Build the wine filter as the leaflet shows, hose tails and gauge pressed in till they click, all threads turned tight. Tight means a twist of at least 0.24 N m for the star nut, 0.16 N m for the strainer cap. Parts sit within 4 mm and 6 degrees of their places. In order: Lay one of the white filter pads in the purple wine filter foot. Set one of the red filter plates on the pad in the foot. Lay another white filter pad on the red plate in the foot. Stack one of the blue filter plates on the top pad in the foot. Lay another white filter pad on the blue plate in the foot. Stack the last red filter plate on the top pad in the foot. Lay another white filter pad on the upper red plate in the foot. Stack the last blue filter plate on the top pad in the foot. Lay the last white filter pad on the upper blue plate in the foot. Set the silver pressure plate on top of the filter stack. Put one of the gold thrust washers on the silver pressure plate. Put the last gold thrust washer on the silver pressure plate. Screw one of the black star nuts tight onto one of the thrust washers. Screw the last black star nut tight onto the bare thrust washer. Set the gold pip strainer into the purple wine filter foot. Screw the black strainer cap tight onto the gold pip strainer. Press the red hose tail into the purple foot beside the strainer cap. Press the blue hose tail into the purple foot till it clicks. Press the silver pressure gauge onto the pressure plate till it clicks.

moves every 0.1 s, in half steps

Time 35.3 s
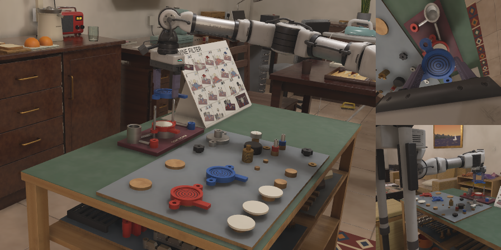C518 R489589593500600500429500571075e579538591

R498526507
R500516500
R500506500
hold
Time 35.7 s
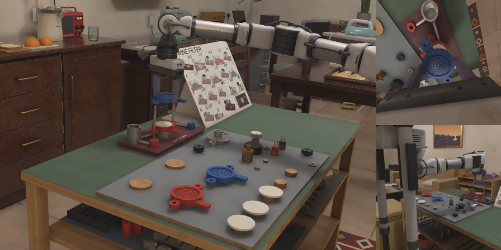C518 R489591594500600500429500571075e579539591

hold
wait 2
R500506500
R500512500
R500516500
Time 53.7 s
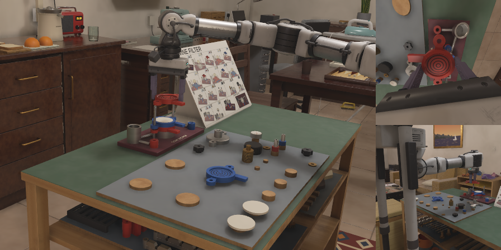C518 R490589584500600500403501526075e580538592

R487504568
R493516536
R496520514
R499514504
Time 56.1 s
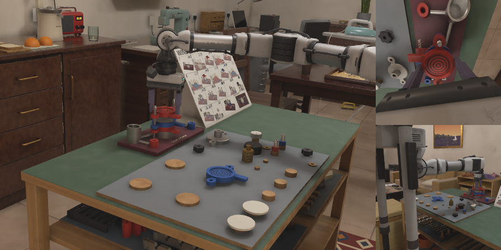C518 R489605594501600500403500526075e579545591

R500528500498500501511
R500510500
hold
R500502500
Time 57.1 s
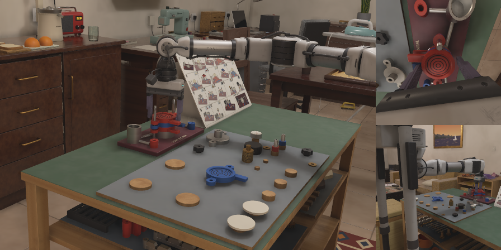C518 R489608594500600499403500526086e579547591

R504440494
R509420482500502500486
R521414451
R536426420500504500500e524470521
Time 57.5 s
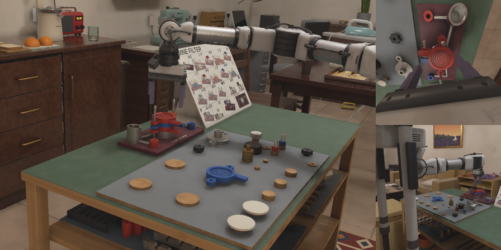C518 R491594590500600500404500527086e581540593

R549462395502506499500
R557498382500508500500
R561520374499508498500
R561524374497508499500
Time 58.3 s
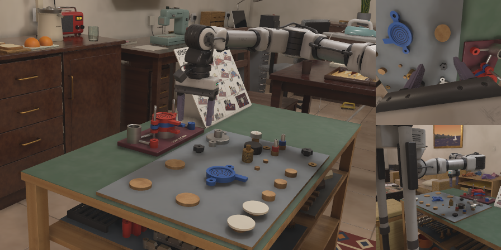C518 R513595543500600500407500536072e586541597

R558526373500508500500
R559524375500508500500
R560524376500508500500
R559524375497508499500
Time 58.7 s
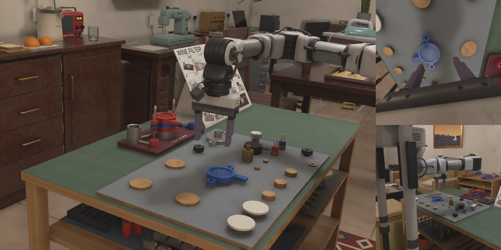C518 R525600517500600501409499541072e579543591

R559524375497508499500
R559524375500506500500
R559524375500506500500
R558524377500508500500e443520420
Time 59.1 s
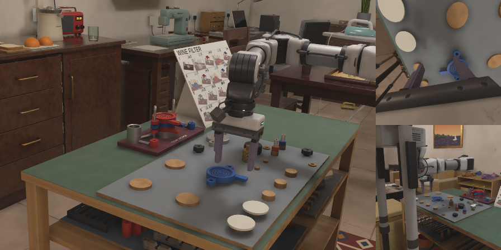C518 R537605492500600501411499546072e567545578

R551524390498508501500
R545526407498506501500
R530526439
R516530467499502498500
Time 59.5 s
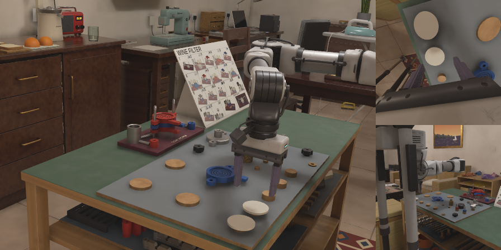C518 R546610474499600500413499549072e559549564

R505524490
R501514497
R500506500
hold
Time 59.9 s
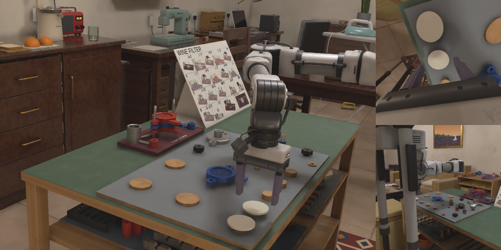C518 R547613472500600500413500550072e559550562

hold
hold
hold
R501512502
R501522502
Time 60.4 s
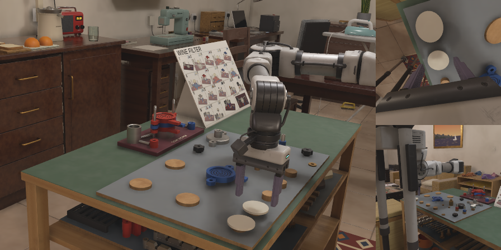C518 R547615472500600500413500550072e559551562

R501530502
R500526500
R500518500
hold
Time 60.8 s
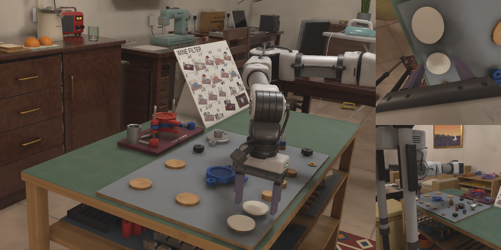C518 R547619473500600500413500550072e559553562

hold
R500498500500500500483
hold
R500500500
hold
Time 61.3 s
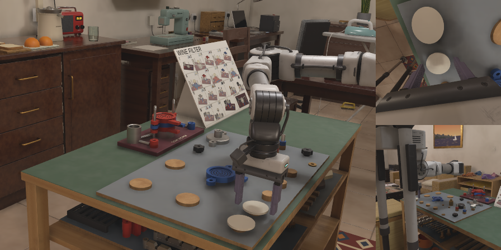C518 R547619473500600500413500550067e559553562

hold
hold
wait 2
R500488500
R497474505
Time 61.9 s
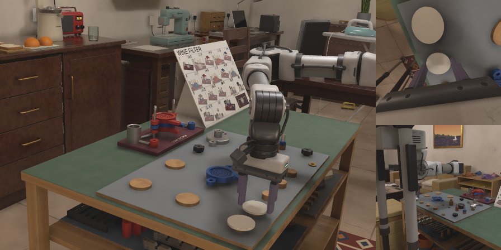C518 R547619473500600500413500550057e559553562

R489454523
R479442545
R462444576
R452458601
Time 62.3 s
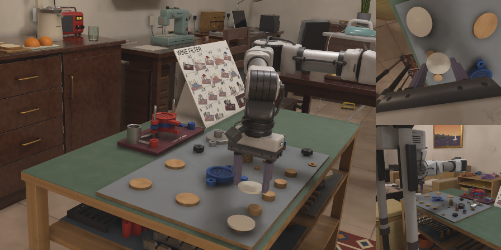C518 R544610478500600500413500550057e562547570

R445470618
R443476620e555494576
R442480623
R442482621
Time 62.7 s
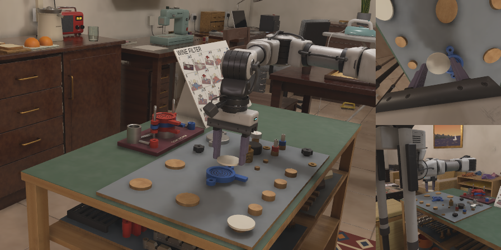C518 R532603505500600500413501550057e573545585

R442480621
R442478621
R442480621
R442480621
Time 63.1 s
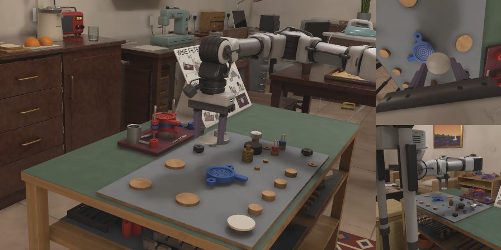C518 R520599529500600500413501550057e583543594

R442480621
R442478621
R442478621
R443478620
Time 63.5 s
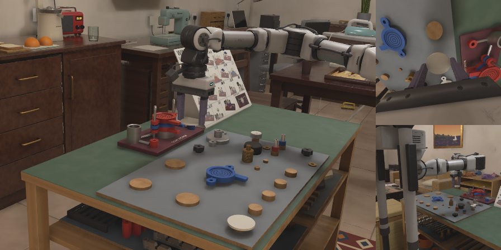C518 R508595553501600500413501550057e587541598

R443480620
R442480621
R442484621
R442492617501500502500
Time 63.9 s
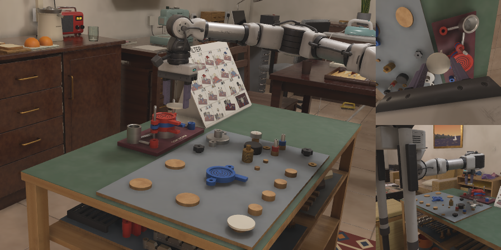C518 R496591578501600500413501550057e585539596

R451516599
R462538576
R478548541
R491542516
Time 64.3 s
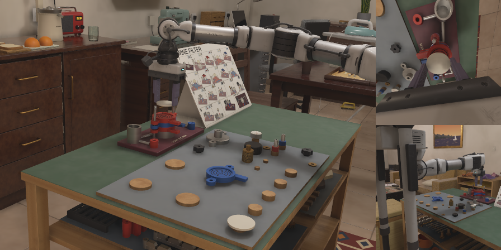C518 R489596594500600499413501550057e579542591

R496528499
R497516499
hold
R502504499
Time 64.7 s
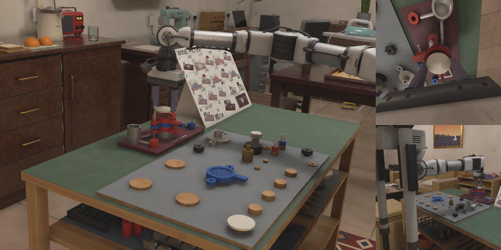C518 R488601594500600500413500550057e579543591

hold
hold
hold
R500510500
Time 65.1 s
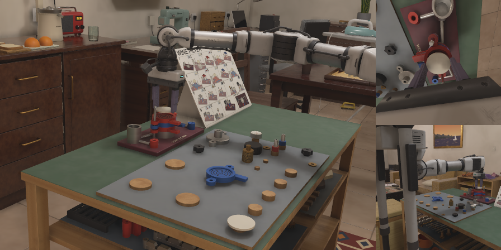C518 R489601594500600500413500550057e579544591

R500520500
R500524500
R500520500500500500511
R500512500
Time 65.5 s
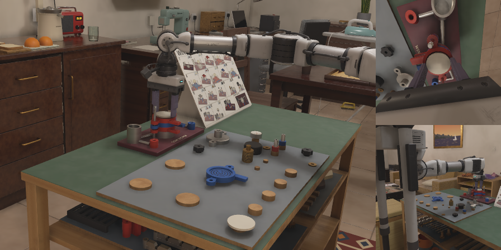C518 R489605594500600500413500550057e579546591

hold
hold
hold
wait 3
R500490500
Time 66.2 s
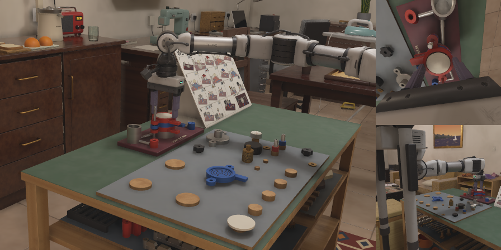C518 R489605594500600500413500550068e579546591

R501474497
R505448490
R511432477500502500521
R528436446500506500500e523476520
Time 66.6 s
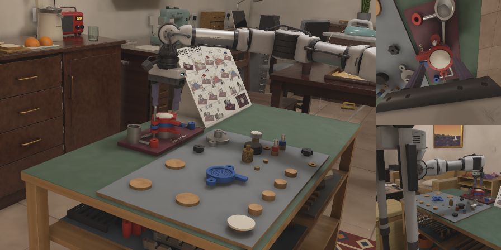C518 R489598593500600500413500550068e580541592

R545456415500510500500
R557488394500510500500
R561510387499512498500
R562526384499512498500
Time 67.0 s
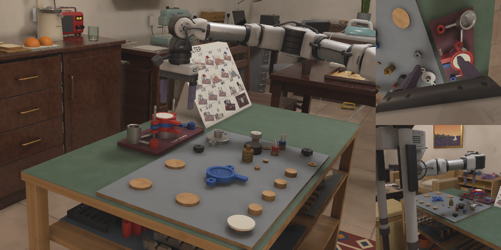C518 R500592573500600500417499556089e587540598

R562530384499512498500
R562530384500512500500
R563528382497512499500
R562528382497512499500
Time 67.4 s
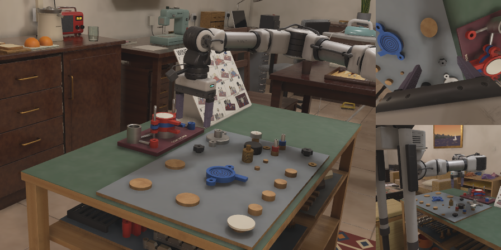C518 R512597550500600501422499563089e589542599

R562528382497512499500e484518489
R560530385500512500500e475516481
R560530389500512500500e468516475
R550534405499510498500e468518475
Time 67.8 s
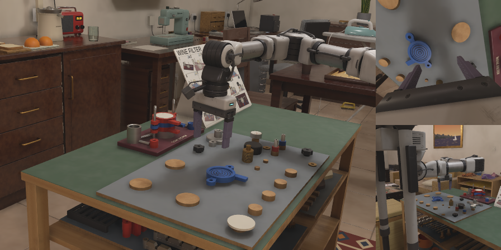C518 R523602530499600501427499568089e584545596

R540538423499508498500
R523542456
R512536479
R503524497498500501500
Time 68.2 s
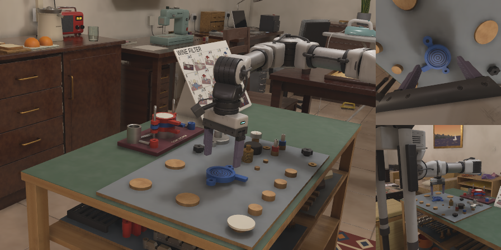C518 R530610516500600501430500572089e580548592

R500514500
R498506501
hold
hold
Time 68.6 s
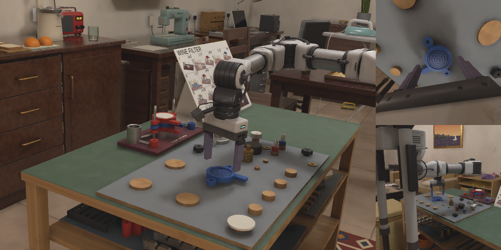C518 R530612516500600500430500572089e580549592

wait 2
R500508500
R500516500500498500500
R500528500
R500534500500498500500
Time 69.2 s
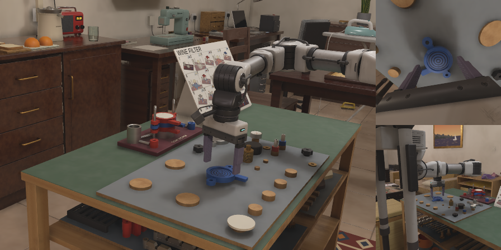C518 R530615516500600500430500571089e580551592

R500532500
R500524500
R500512500
hold
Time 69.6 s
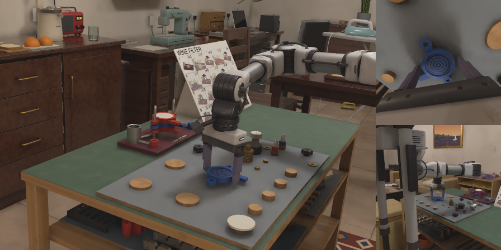C518 R530620516500600500429500571089e580553592

hold
R500500500500500500482
hold
hold
hold
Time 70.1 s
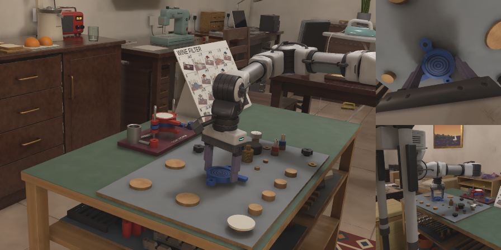C518 R530620516500600500429500571075e580553592

hold
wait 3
R500486500
R497472505
R487448523
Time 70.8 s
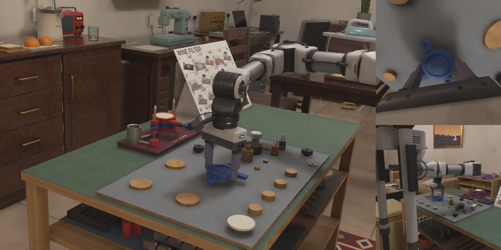C518 R530618516500600500429500571075e580552592

R475436546
R459434577
R446446603e532480527
R439456620
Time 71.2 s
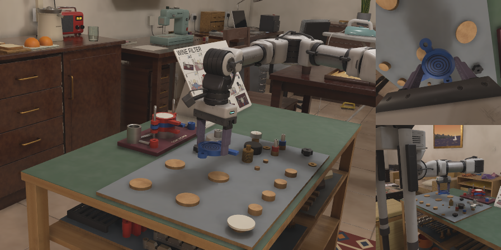C518 R523606530500600500429500571075e585546596

R435462621
R435462621
R435462621
R438464622
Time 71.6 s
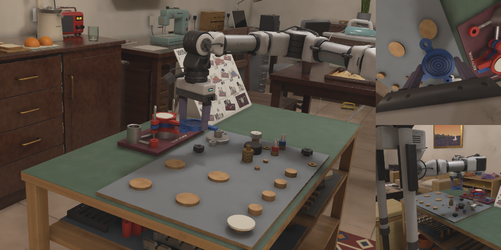C518 R510598555500600500429501571075e589542599

R435464621
R435462621
R435464619
R440470611
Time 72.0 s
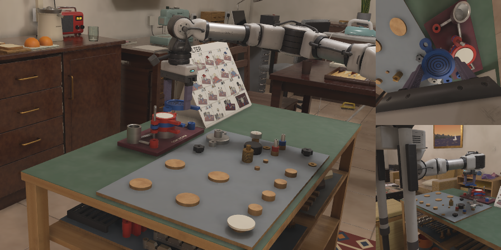C518 R497591579501600499429501571075e586539596

R448478596
R465496565
R479514537
R490520514
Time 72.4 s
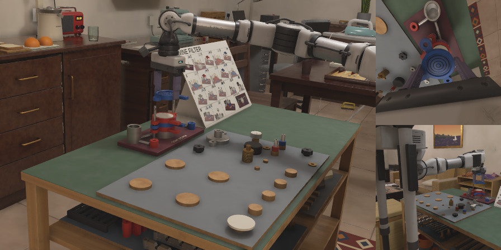C518 R489590594500600500429500571075e580538591

R497514503
hold
R499502498
hold
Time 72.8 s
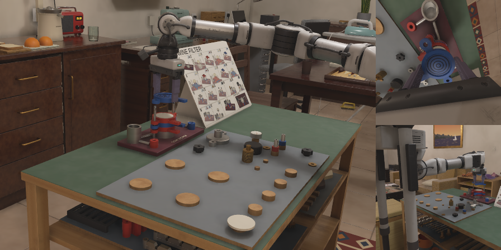C518 R489591594500600500429500571075e579539591

hold
hold
R497504499
R495510497
R495514497
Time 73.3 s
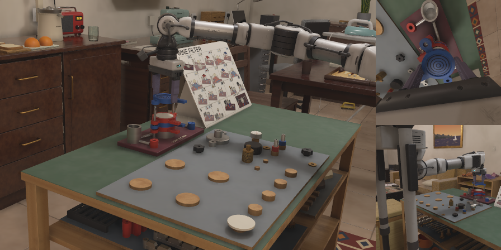C518 R488593594500600500429500571075e579539590

R497514499
R500508500
hold
hold
R500512500
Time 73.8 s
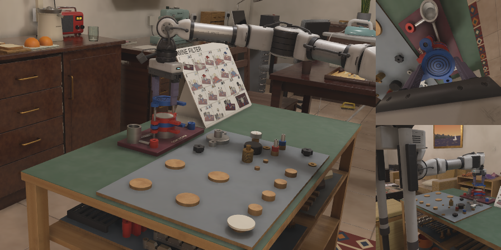C518 R488594594500600500429500571075e578540590

R500522500
R498540501
R498546501
R497540499
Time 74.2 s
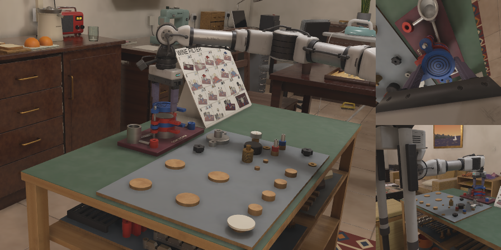C518 R488600594501600500429500571075e579543591

R497528499501500502511
R498514501
R498504501
hold
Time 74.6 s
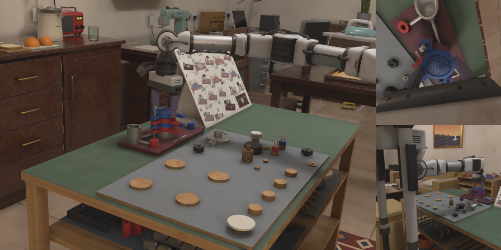C518 R488604594500600500429500571077e579545591

hold
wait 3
R500500500
hold
R500494500
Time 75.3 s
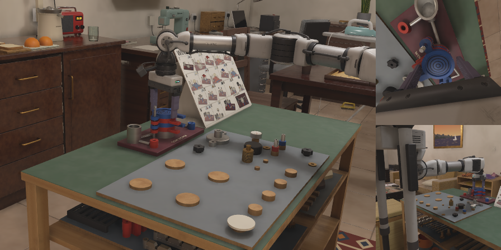C518 R488604594500600500429500571086e579545591

R500482500
R502460493
R505436484
R515430457500498500486
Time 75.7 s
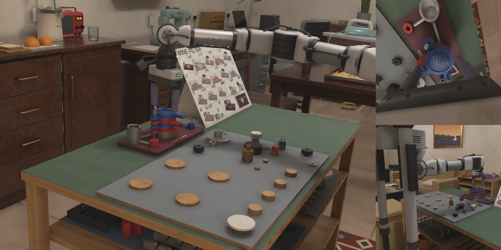C518 R488597592500600500429500571086e579542591

R528440421499494498500
R539470392499492498500
R541496378500494500500e520504516
R544516373498494501500
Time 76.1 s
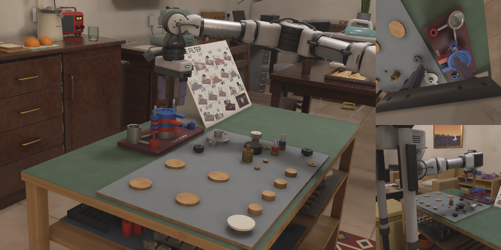C518 R495589574500600501426499568072e583538594

R543522371497494499500
R545522371499492498500
R544522369499492498500
R545522371499494498500
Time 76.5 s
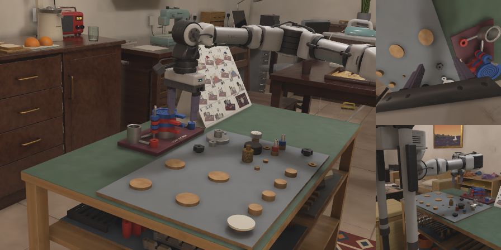C518 R504593548500600501423499564072e582540594

R544522373497494499500
R544522373498494501500
R544520373500492500500
R543520371500492500500
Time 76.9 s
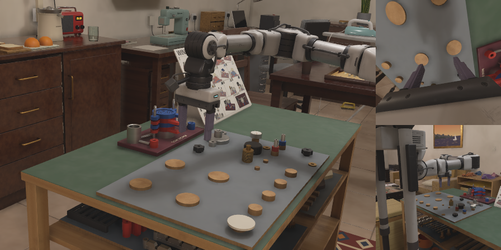C518 R513597523500600500420499561072e576541588

R544520373499492498500e452518446
R544522373497494499500e453516442
R544520373498494501500e453510436
R544522373500494500500e452508427
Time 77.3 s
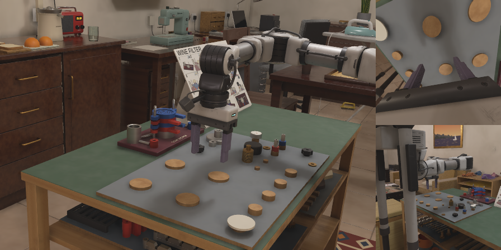C518 R522602497500600500418500557072e567543576

R544518373500492500500e450512415
R544520373500492500500
R544522373500494500500
R541522383500494500500
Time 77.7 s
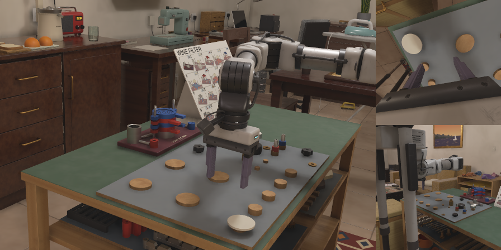C518 R530605475500600500415500553072e557545558

R534522396498494501500
R525524424
R515528457498498501500
R505526484
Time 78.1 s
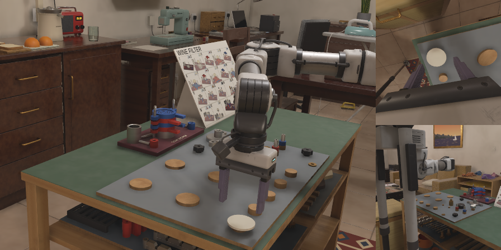C518 R537611456500600500414500550072e553548545

R503518495
R499508498
R500504500
hold
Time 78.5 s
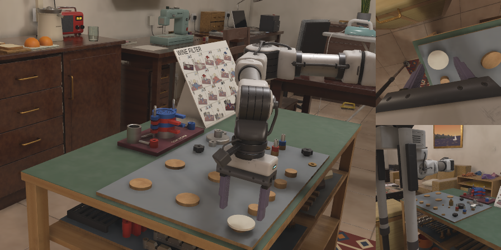C518 R537613455500600500413500550072e553549544

hold
hold
hold
R501512502
R503522501
